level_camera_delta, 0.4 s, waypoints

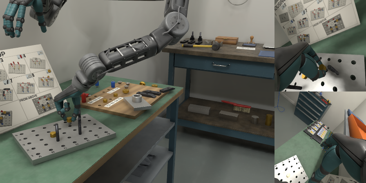R -317 101 850, 0 100 0, -38 0 -93, 96, tips 15 -12 123, 21 106 124, 4 106 125, -13 107 122. L -242 419 931, 1 100 -1, 98 -1 -19, 7, tips 16 -31 124, 15 -61 125, 7 -45 63, -10 -43 56. Base. Camera 471, 0 32 95, 100 -1 0

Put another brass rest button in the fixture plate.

R500500500 L502504500500500500493t501495499i501506499m500501502r500500501 B500500500
